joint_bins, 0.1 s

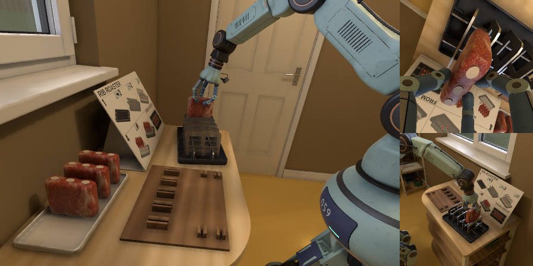R joints 50 41 75 24 52 -160, 449 -454 190, 28 2 -96, -12 99 -1, 33, tips 0 -33 147, 16 12 143, -17 12 143. Torso joints 277. Base. Camera 445 455 435, -1 -92 -40, -99 -4 10

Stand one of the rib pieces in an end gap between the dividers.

128 131 129 129 124 126 33 128 128 128 128 128 128 128 128 128 128 128 128 128
